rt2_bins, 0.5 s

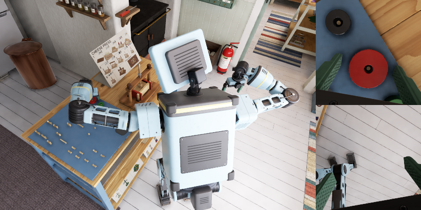R 326 -380 939, 1 -1 -100, 1 -100 1, 110. L 515 576 826, 31 3 -95, 6 -100 -1, 82. Base. Camera -501 345 1892, 63 -16 -76, -20 -98 4

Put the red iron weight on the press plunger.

0 128 128 128 128 128 128 0 128 128 128 128 128 128 141 128 128 128
